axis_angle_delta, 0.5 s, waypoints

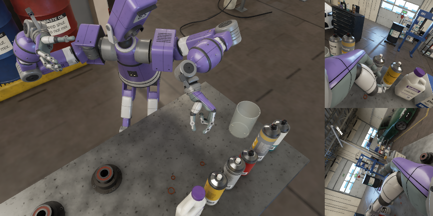R 401 -117 1401, 15 99 8, 98 -13 -18, 96, tips 15 -12 123, 21 106 124, 4 106 125, -13 107 122. L 518 369 1184, 75 -15 -64, -15 -99 6, 13, tips 15 -26 124, 15 -65 125, 6 -43 75, -10 -40 65. Camera 984 292 1843, -64 -8 -77, -12 99 0

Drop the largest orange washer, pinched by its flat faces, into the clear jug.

right position: 0.0 0.0 0.0
left position: 7.9 -3.4 -8.9; rotation: -0.22 0.72 -0.65 16.7; gripper: 1.3; thumb: -0.1 0.0 0.0; index: 0.0 -0.2 0.0; middle: 0.0 0.0 0.0; ring: 0.0 0.0 0.1
